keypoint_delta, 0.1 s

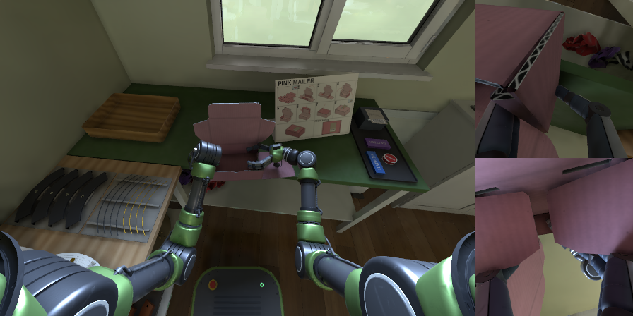R 57 611 485, -98 17 -2, 1 -9 -100, 75, tips 0 -46 146, 12 47 146, -12 45 147. L -127 655 487, 18 84 51, -98 20 2, 9, tips 0 9 142, 12 -18 144, -12 -16 146. Base. Head 0 52. Camera 687, 0 79 61, 100 0 0

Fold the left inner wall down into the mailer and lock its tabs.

R499516499499493504500490495t500500500i500500500m500500500 L515500503484500497467508498t500486493i500502500m500517493 B500500500
